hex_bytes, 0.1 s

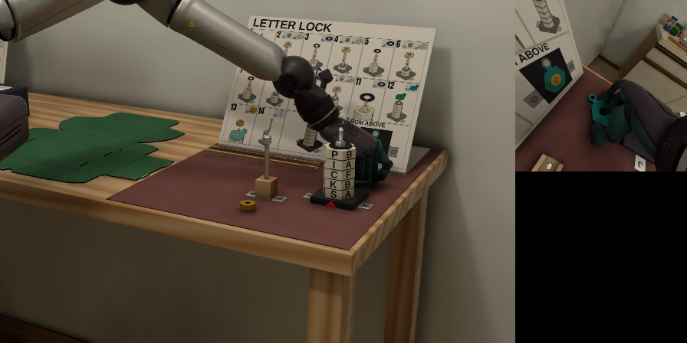R 192 462 1309, 8 98 19, 93 0 -38, 32, tips 16 14 109, 15 79 109, 6 43 74, -10 40 66, -21 39 60. Base. Camera 465, 0 32 95, 100 -1 0

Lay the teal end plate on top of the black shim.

800800800800800800A9D800800800800800800800800800800800800800800800800800800
